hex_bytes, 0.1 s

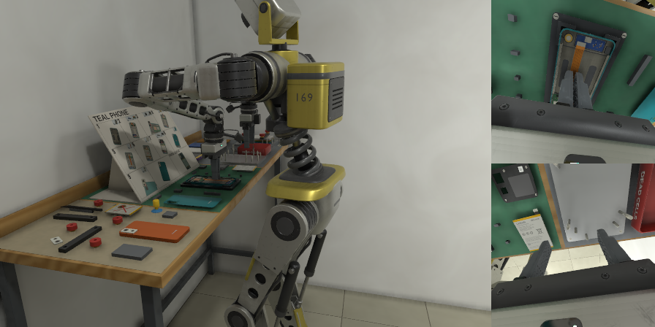R 5 320 1476, -1 100 0, 25 0 97, 75. L -113 381 1238, 0 100 -1, -30 -1 -96, 3. Base. Camera 410, -1 27 96, 100 3 0

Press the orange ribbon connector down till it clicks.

800800800800800800505803801834800800800F04800800800
